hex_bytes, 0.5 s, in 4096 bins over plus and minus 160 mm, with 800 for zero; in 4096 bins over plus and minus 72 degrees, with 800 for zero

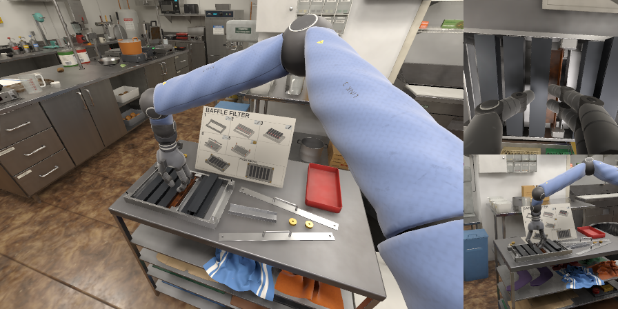R -227 580 602, 0 100 0, 94 0 -33, 23, tips 0 -23 177, 15 22 178, -15 22 178. Head -9 35. Camera 634, 0 58 81, 100 0 0

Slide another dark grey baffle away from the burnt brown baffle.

7F67FC805800800800E9780084A7F88007BC7FF8007B4802800800
